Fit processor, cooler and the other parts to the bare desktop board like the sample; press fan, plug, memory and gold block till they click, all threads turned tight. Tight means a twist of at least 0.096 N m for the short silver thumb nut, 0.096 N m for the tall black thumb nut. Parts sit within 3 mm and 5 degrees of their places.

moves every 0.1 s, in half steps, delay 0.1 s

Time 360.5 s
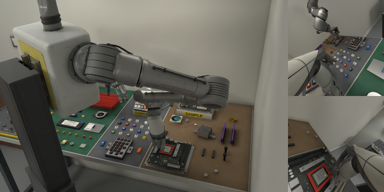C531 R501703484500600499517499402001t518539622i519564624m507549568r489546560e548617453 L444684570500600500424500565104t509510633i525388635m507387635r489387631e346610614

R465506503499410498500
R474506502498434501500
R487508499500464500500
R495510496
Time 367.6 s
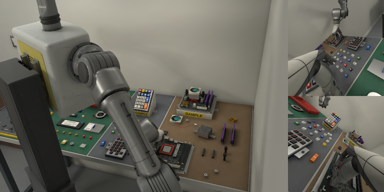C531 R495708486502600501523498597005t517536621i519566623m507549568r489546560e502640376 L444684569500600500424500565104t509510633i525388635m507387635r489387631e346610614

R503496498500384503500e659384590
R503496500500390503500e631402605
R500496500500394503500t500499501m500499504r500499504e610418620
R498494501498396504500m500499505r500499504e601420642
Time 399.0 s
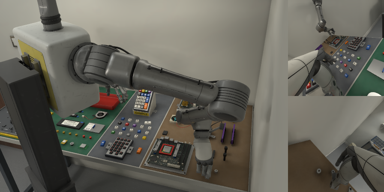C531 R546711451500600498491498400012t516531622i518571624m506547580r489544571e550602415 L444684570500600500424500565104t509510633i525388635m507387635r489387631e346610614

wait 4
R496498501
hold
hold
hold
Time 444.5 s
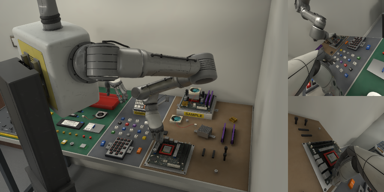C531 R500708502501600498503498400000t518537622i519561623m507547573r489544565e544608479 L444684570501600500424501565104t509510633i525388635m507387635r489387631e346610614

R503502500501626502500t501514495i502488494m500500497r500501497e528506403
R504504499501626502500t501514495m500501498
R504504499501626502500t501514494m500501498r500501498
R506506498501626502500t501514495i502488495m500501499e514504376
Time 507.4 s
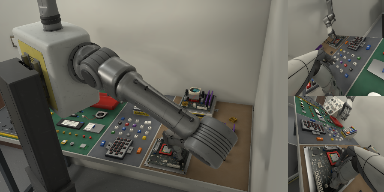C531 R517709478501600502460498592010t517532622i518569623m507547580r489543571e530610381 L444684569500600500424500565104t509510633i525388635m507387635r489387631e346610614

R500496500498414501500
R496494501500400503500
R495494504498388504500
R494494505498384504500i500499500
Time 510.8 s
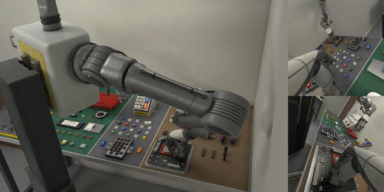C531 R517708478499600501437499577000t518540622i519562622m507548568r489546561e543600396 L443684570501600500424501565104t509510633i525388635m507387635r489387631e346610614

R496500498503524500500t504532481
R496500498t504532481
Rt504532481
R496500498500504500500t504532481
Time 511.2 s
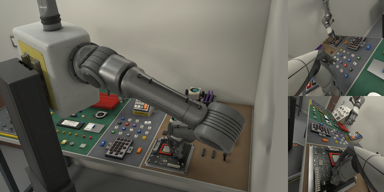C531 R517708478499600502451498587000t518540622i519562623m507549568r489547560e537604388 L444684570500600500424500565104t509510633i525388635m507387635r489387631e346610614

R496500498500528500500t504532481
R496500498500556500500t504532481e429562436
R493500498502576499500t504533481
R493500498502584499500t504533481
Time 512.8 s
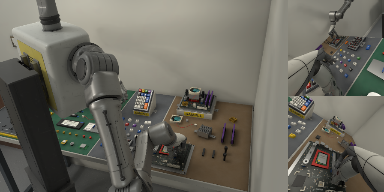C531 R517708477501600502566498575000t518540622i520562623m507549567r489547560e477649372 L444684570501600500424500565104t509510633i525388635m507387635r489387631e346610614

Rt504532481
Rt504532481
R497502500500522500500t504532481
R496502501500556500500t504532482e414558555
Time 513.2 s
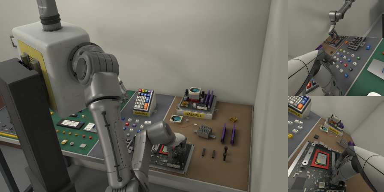C531 R517708477502600501568498573000t518540622i520562623m507549567r489547560e474651373 L444684570500600500424500565104t509510633i525388635m507387635r489387631e346610614

R496502501500582500500t504532481
R496502501500590500500t504532481
R496502501500570500500t504532481i506471478
R494502502500536500500t504532481i506471479
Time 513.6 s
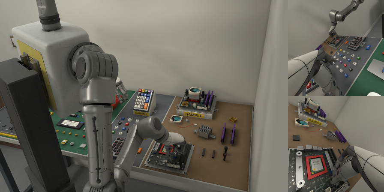C531 R517708476502600501596498529000t518540623i520562623m507549567r489547560e454664388 L443684569501600500424500565104t509510633i525388635m507387635r489387631e346610614

Rt504532481
Rt504532481
Rt504532481
R496502505500522500500t504532481e483516535
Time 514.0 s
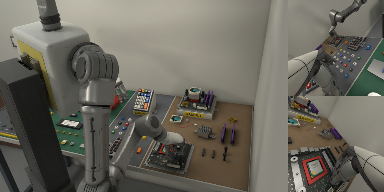C531 R517708476502600500598497520000t518540623i519562622m507549567r489547560e449667394 L444684569500600500424500565104t509510633i525388635m507387635r489387631e346610614

R496504505500556500500t504532481e460532581
R495504506501582502500t504532481e480536599
R496504508500590500500t504533481i506472480e503534599
R498504507500568500500t504532481e504524581
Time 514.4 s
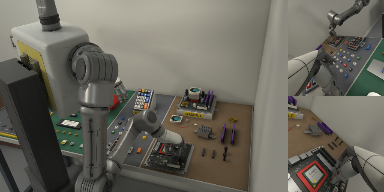C531 R516707476502600500598498481000t518540623i519562622m507549567r489547560e444671405 L443684570501600500424500565104t509510633i525388635m507387635r489387631e346610614

R498504507500534500500t504532481
Rt504533481
Rt504532481
R498504504500502500500t504532481
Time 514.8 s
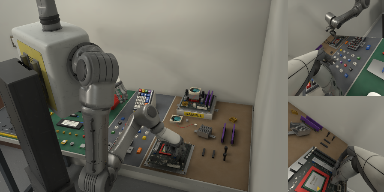C531 R516707477503600499591497459000t518540623i520562622m507549567r489547560e444674415 L444684569501600500424500565104t509510633i525388635m507387635r489387631e346610614

R499504506500516500500t504532481
R499504506501536502500t504532481
R499504506501536502500t504533481
R500504507500520500500t504533481
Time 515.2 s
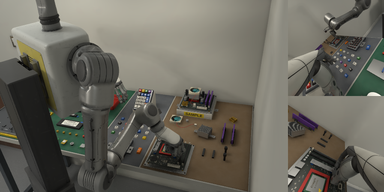C531 R516707476502600499583498444000t518540623i520562622m507549567r489547560e442675423 L443684570501600500424500565104t509510633i525388635m507387635r489387631e346610614

Rt504532481
R502504506500502500500t504532481
Rt504531482i506473481e508502504
Rt501516493i502486492
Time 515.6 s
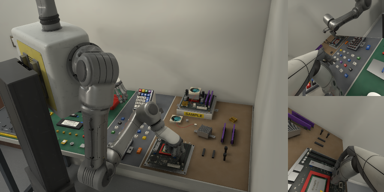C531 R516707476502600499581497442000t518540623i520562622m507549567r489547560e442675424 L443684569501600500424500565104t509510633i525388635m507387635r489387631e346610614

Rt500499500i501500500
Ri501501500
hold
Rt500499500i500501500
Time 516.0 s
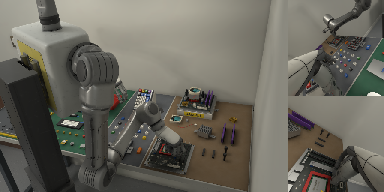C531 R516707477502600499581497442002t518539623i520564622m507549567r489547560e443676424 L443684570501600500424501565104t509510633i525388635m507387635r489387631e346610614

Rt500498500i500501500
Rt499494500i499505501m500500501r500499501
Rt499494500i498506501m500499506r500498505
Ri498506501m500498508r500497507
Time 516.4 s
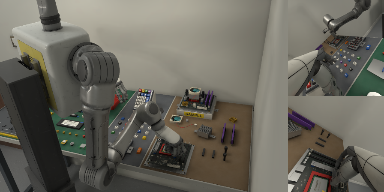C531 R516708478502600499581497442007t517535623i519567623m507549568r489546561e443676424 L444684570501600500424501565104t509510633i525388635m507387635r489387631e346610614

Rt500499500i499502501m500498508r500498507
R500500497500470500500i500499500m500500506r500499505
R502500496500426500500m500500504r500500504e533480389
R502498493500392500500
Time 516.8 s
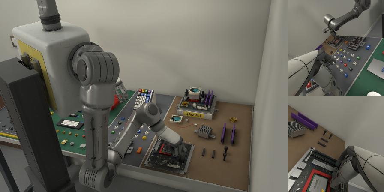C531 R516708478502600499588497453010t517532623i518570624m507547578r489543569e443675422 L444684570501600500424501565104t509510633i525388635m507387635r489387631e346610614

R501498492501380502500i500499500e588440325
R501498494503380500500
R502498499503380500500m500501501e639398347
R500498500503378500500
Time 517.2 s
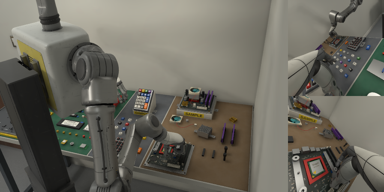C531 R517708477503600500591497542010t517532623i518569624m507547580r489544571e466660382 L444684569501600500424501565104t509510633i525388635m507387635r489387631e346610614

R500498500501378502500
R500498500502378503500
R500496500502380503500
R502496499502386503500
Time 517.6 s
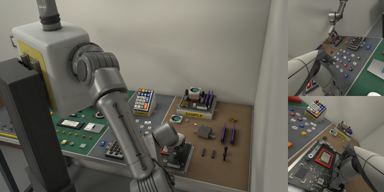C531 R517708478502600501538498593010t517532623i518569624m507547580r489544571e493639370 L444684569500600500424500565104t509510633i525388635m507387635r489387631e346610614

R503496498501396504500e666364555
R505494496500404503500e639384575
R502494499501410502500e618402587
R502494499501414502500e601418595
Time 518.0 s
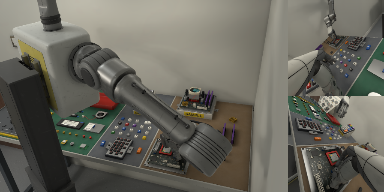C531 R517708478501600502467499594010t517532623i518569624m507547580r489544571e526613379 L444684570500600500424500565104t509510633i525388635m507387635r489387631e346610614

R500496500500414503500
R498494501497404502500e567470602
R495494504497394502500
R494494505498386504500
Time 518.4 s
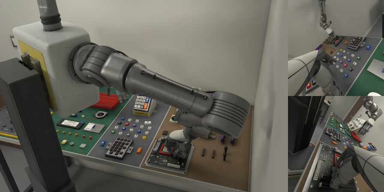C531 R518708477500600501417499556010t517532623i518569624m507547580r489544571e543601397 L444684570500600500424500565104t509510633i525388635m507387635r489387631e346610614

R495494504500382503500
R495496504498380501500e528524610
R494498502497386500500
R497498502497418500500
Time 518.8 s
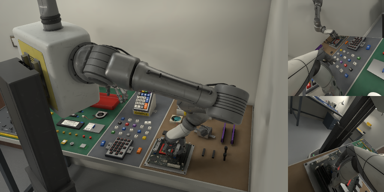C531 R517708478498600501402498479010t517532623i518569624m507547580r489544571e549605415 L444684569500600500424500565104t509510633i525388635m507387635r489387631e346610614

R498498501497454500500
R499498498497482500500
R499498498499494498500
hold
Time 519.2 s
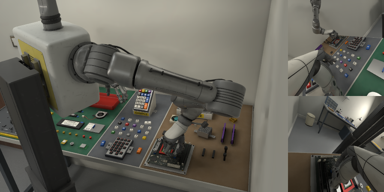C531 R516708478498600499413498451010t517532623i518569624m507547580r489544571e551607426 L444684570500600500424500565104t509510633i525388635m507387635r489387631e346609614

hold
R499500498
R500500497t500502500i500498500
Rt501506500i501495500
hold
Rt501506500i501495500
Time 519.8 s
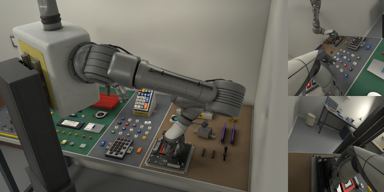C531 R517708478499600499413498451007t517535623i518567624m507547580r489544571e551607426 L444684570500600500424500565104t509510633i525388635m507387635r489387631e346609614

Rt501506500i499500500
Rt501507497i501494497
Rt502519491i504481489m500500497r500500497
Rt504529484i507471481
R498498497500506500500t504532482i507470479m500500496r500500497
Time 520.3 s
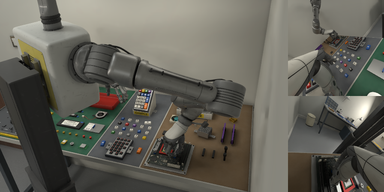C531 R517708478499600499413498451000t518540622i519564623m507547579r489544570e551607426 L444684570500600500424500565104t509510633i525388635m507387635r489387631e346609614

R499498498500534500500t504532482i507470479m500500497r500500497
R499498498500568500500t504533482m500500497r500500497
R500498497500586500500t504533482m500500497r500500497e489482431
R501498494500590500500t504533481m500500497r500501497
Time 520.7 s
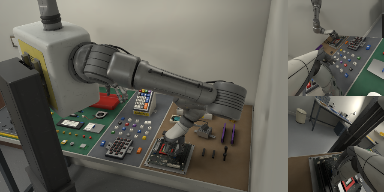C531 R517708478498600499402498479000t518540622i519563622m507547574r489544566e549606417 L444684570501600500424501565104t509510633i525388635m507387635r489387631e346609614

R501500494501590502500t504533481m500500497r500501497
R501500494503590500500t504533481i506471480m500500497r500501497
R500502493502590499500t504533481m500500497
R501504492502590499500t504533480m500501497r500501498
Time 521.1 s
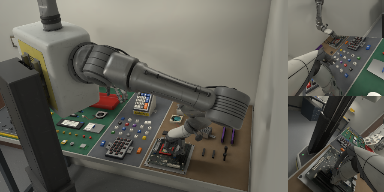C531 R517708479499600501408499540000t518540623i520562622m507548570r489545562e545602402 L444684570501600500424501565104t509510633i525388635m507387635r489387631e346610614

R500504490500590500500t504533480
R496504488501584502500t504533480i506472481r499501499
R492502489503556500500t504533481i506472481
R490502490503526500500t504533480r500501500
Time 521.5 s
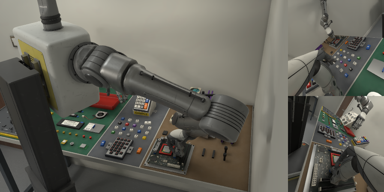C531 R518708479499600501441499581000t518540623i520562622m507549568r489546560e539603391 L444684570501600500424501565104t509510633i525388635m507387635r489387631e346610614

Rt504532481i506472480
Rt504532481
Rt503527486i505476485
Rt501511495i502490495
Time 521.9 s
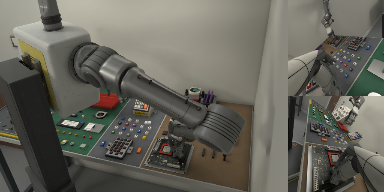C531 R518708478500600502451498587000t518541623i519562622m507549568r489547560e536605387 L444684570500600500424500565104t509510633i525388635m507387635r489387631e346610614

Rt500499500i499500500
R491504491i500501500
Rt500499500i500501500
Rt500499500i500501500
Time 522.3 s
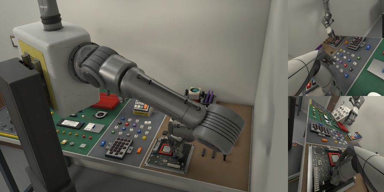C531 R518707478499600502451498587001t518539623i519563623m507549568r489547560e536605387 L444684569500600500424500565104t509510633i525388635m507387635r489387631e346610614

Rt500498500i500501500
Rt499492500i499506500m500499503r500499503
Rt499491499i499508500m500499507r500499505
Rt499495499m500498508r500499506
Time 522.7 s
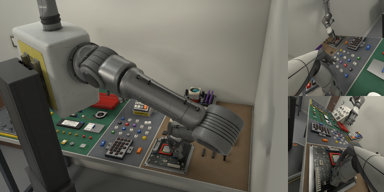C531 R517708477499600502451498587006t517536623i519567623m507548569r489547561e536605387 L444684570500600500424500565104t509510633i525388635m507387635r489387631e346610614

R497496500t500499500i500502501m499500507r500499506
R497480500i500499501m499500505r500498505
R500462503i500498500r500498504
R508458531500502500500i500498500m500500502
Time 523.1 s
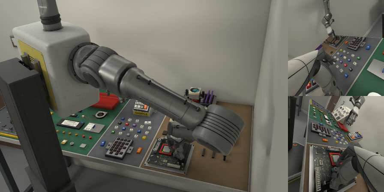C531 R517707477499600502451498587013t516531622i518572624m507547578r489545569e536604386 L444684569500600500424500565104t509510633i525388635m507387635r489387631e346610614

R520466565500506500500
R529482598500510500500
R536492615500512500500
R539496625500514500500
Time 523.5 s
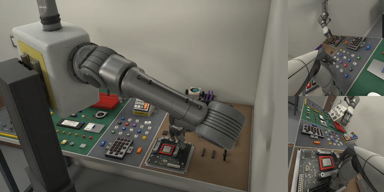C531 R521701489499600502454498589012t516531622i518571624m507547580r489543571e539606392 L444684569500600500424500565104t509510633i525388635m507387635r489387631e346610614

R541496624500514500500
R541496624502514499500
R541498624502514499500
R538500623500514497500
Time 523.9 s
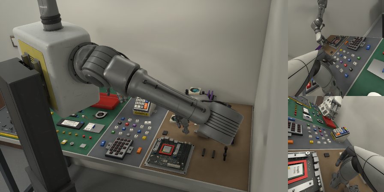C531 R530700514498600501463498593012t516531622i518571624m507547580r489543571e543617410 L444684570500600500424500565104t509510633i525388635m507387635r489387631e346610614

R538504621500512497500
R533518607503510498500
R530532589503510498500
R521540564500508497500
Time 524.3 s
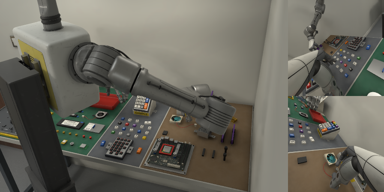C531 R537702539499600502471498596012t516531622i518571624m507547580r489543571e545625431 L444684570500600500424500565104t509510633i525388635m507387635r489387631e346610614

R515540541500506497500
R507530520
R501518504
R500508497
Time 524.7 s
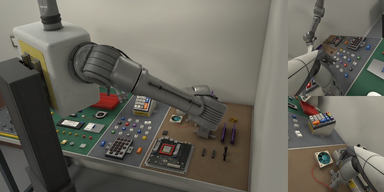C531 R541710549499600501475498597012t516531622i518571624m507547580r489543571e542630442 L444684570500600500424500565104t509510633i525388635m507387635r489387631e346610614

hold
hold
R499500498
hold
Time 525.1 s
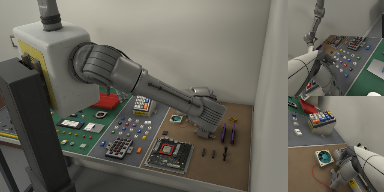C531 R541711549500600502475498597012t516531622i518571624m507547580r489543571e542631442 L444684570501600500424500565104t509510633i525388635m507387635r489387631e346610614

hold
hold
R498506497
R498514497
R498520497501500502500
